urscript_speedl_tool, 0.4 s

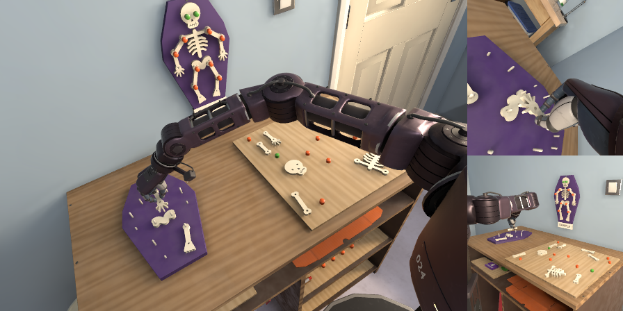R -284 565 449, -10 98 18, -88 0 -48, 2, tips 12 29 105, 13 50 105, 6 37 60, -8 34 53, -18 33 48. Base. Camera 640, -9 69 72, 99 13 0

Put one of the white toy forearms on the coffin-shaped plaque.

speedl(in_tool([-0.001, -0.001, 0.000, 0.00, 0.00, 0.00]), a=5)
rq_move(255)
set_thumb([0.000, 0.000, 0.000])
set_index([0.000, 0.000, 0.000])
set_middle([0.000, 0.000, 0.000])
set_ring([0.000, 0.000, 0.000])
set_little([0.000, 0.000, 0.000])
set_base([0.154, 0.106, 0.005])
